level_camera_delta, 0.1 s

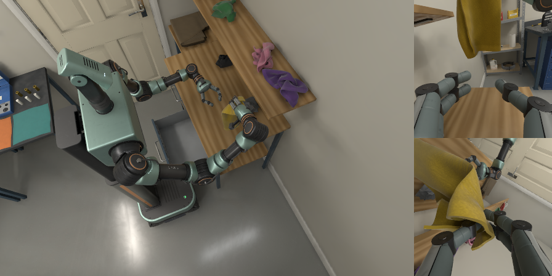R 74 884 606, -24 45 86, -64 -74 21, 0, tips 0 -8 146, 12 7 147, -12 9 147. L -23 1125 785, 56 17 -81, -82 24 -52, 37, tips 0 27 145, 12 -26 147, -12 -27 147. Base. Camera 2148, -6 90 44, 100 6 0

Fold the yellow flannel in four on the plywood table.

R499495501497507516500t500524487i500481491m500482491 L498498500500500500499t500500500i500500500m500500500 B500500500
